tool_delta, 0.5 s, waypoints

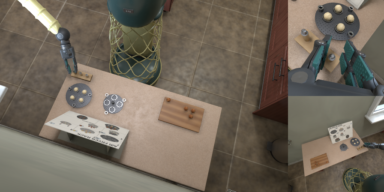R -431 1356 636, 15 70 -70, -98 0 -20, 30. Camera 1442, 3 95 32, 100 -3 0

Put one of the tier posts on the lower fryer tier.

R484499515500500500500
